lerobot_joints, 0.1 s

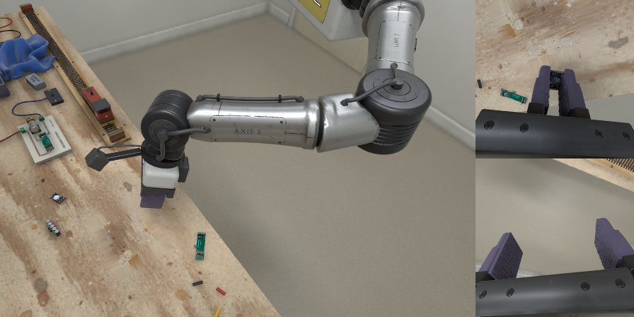R joints 113 10 -111 64 -61 85 5, 620 -31 256, 0 4 -100, 70 -71 -2, 94. L joints 85 57 -92 82 75 -71 17, 625 433 69, 28 9 -95, -18 -97 -15, 15. Torso joints 458. Camera 645 783 588, -30 -57 -76, -93 37 9
{"right_j1.pos": 113.5, "right_j2.pos": 9.6, "right_j3.pos": -110.5, "right_j4.pos": 64.3, "right_j5.pos": -60.9, "right_j6.pos": 84.6, "right_j7.pos": 4.9, "right_grip.pos": 100, "left_j1.pos": 85.0, "left_j2.pos": 56.5, "left_j3.pos": -92.3, "left_j4.pos": 82.2, "left_j5.pos": 75.4, "left_j6.pos": -70.9, "left_j7.pos": 16.8, "left_grip.pos": 16, "t1.pos": 457.6}

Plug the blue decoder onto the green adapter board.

{"right_j1.pos": 113.6, "right_j2.pos": 9.5, "right_j3.pos": -110.5, "right_j4.pos": 64.1, "right_j5.pos": -60.8, "right_j6.pos": 84.8, "right_j7.pos": 4.9, "right_grip.pos": 100, "left_j1.pos": 84.4, "left_j2.pos": 60.0, "left_j3.pos": -91.4, "left_j4.pos": 84.8, "left_j5.pos": 74.9, "left_j6.pos": -70.4, "left_j7.pos": 33.3, "left_grip.pos": 0, "t1.pos": 456.3}
